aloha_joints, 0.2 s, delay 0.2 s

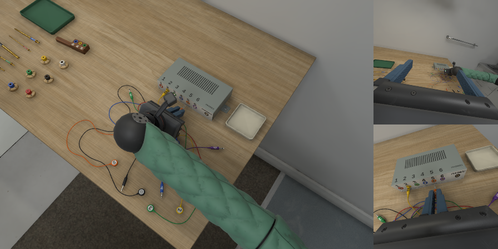R joints 68 49 -73 105 -155 90 86, 894 -340 35, 65 -44 -63, -56 -83 0, 6. L joints 43 40 -18 130 -118 54 15, 718 145 343, 67 -74 -8, -74 -67 5, 110. Torso joints 596. Camera 482 -369 734, 47 0 -88, 4 -100 1
[0.742, 0.705, -0.314, 2.271, -2.057, 0.938, 0.255, 1.00, 1.187, 0.861, -1.283, 1.840, -2.712, 1.572, 1.500, 0.06, 0.596]

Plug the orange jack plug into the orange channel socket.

[0.742, 0.705, -0.314, 2.270, -2.056, 0.938, 0.255, 1.00, 1.186, 0.860, -1.283, 1.832, -2.713, 1.563, 1.497, 0.00, 0.596]
